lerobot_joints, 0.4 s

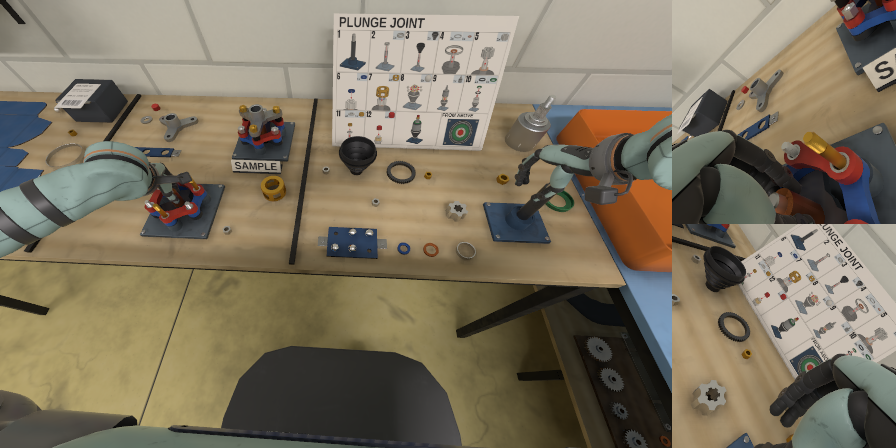R joints 66 100 -67 124 88 -47 44, 460 -322 163, 0 0 -100, 94 34 0, 25, tips 13 21 105, 18 58 106, 4 58 105. L joints 30 75 -33 114 62 -89 103, 486 394 63, 0 2 -100, -87 -50 -1, 18, tips 13 -24 105, 19 -53 106, 3 -56 105. Torso joints 233. Base. Camera 138 4 542, 52 4 -86, 6 -100 -1
{"right_j1.pos": 65.6, "right_j2.pos": 100.0, "right_j3.pos": -66.7, "right_j4.pos": 124.0, "right_j5.pos": 87.8, "right_j6.pos": -46.8, "right_j7.pos": 44.2, "right_grip.pos": 31, "right_thumb_x.pos": 12.6, "right_thumb_y.pos": 20.6, "right_thumb_z.pos": 104.8, "right_index_x.pos": 17.6, "right_index_y.pos": 58.0, "right_index_z.pos": 105.7, "right_middle_x.pos": 3.9, "right_middle_y.pos": 57.9, "right_middle_z.pos": 105.2, "left_j1.pos": 29.8, "left_j2.pos": 75.2, "left_j3.pos": -33.2, "left_j4.pos": 114.3, "left_j5.pos": 62.2, "left_j6.pos": -88.5, "left_j7.pos": 102.9, "left_grip.pos": 22, "left_thumb_x.pos": 13.4, "left_thumb_y.pos": -24.2, "left_thumb_z.pos": 104.6, "left_index_x.pos": 18.5, "left_index_y.pos": -53.2, "left_index_z.pos": 105.6, "left_middle_x.pos": 3.0, "left_middle_y.pos": -55.8, "left_middle_z.pos": 104.8, "t1.pos": 233.3, "forward.pos": 0.0, "left.pos": 0.0, "turn_left.pos": 0.0}

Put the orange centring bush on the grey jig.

{"right_j1.pos": 65.6, "right_j2.pos": 100.0, "right_j3.pos": -66.7, "right_j4.pos": 123.9, "right_j5.pos": 87.8, "right_j6.pos": -46.8, "right_j7.pos": 44.1, "right_grip.pos": 32, "right_thumb_x.pos": 12.7, "right_thumb_y.pos": 20.4, "right_thumb_z.pos": 105.1, "right_index_x.pos": 17.7, "right_index_y.pos": 58.2, "right_index_z.pos": 105.9, "right_middle_x.pos": 4.0, "right_middle_y.pos": 58.0, "right_middle_z.pos": 105.1, "left_j1.pos": 29.8, "left_j2.pos": 75.3, "left_j3.pos": -33.2, "left_j4.pos": 114.3, "left_j5.pos": 62.3, "left_j6.pos": -88.6, "left_j7.pos": 102.9, "left_grip.pos": 34, "left_thumb_x.pos": 13.7, "left_thumb_y.pos": -18.1, "left_thumb_z.pos": 104.7, "left_index_x.pos": 18.1, "left_index_y.pos": -60.3, "left_index_z.pos": 105.7, "left_middle_x.pos": 3.0, "left_middle_y.pos": -61.1, "left_middle_z.pos": 104.9, "t1.pos": 233.3, "forward.pos": 0.0, "left.pos": -0.1, "turn_left.pos": 0.0}
